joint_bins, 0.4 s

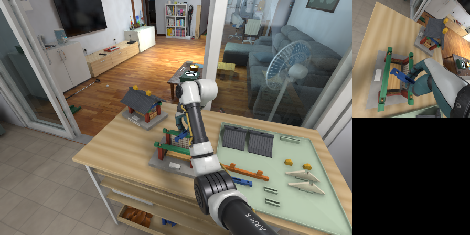R joints 50 2 83 13 -109 -23, 588 -215 159, -20 -11 -97, 85 47 -23, 11, tips 15 34 124, 24 60 125, 7 60 125, -10 43 56, -22 42 51. Torso joints 354. Base. Camera 94 -27 630, 77 -22 -60, -27 -96 1

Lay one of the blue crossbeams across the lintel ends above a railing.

158 106 72 121 135 81 0 128 128 128 128 128 128 128 128 128 128 128 128 128 128 128 128 128 128 128
